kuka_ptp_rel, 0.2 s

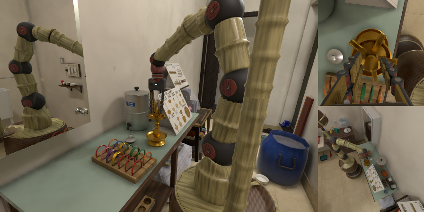R joints 32 -9 21 104 0 64 48, 407 -235 214, 0 1 -100, -99 -16 0, 37. Torso joints 34. Base. Camera 8 547 501, 42 -86 -29, -89 -45 2

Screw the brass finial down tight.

PTP_REL {A1 0.01, A2 -0.12, A3 0.05, A4 0.02, A5 -0.03, A6 -0.11, A7 -23.71}
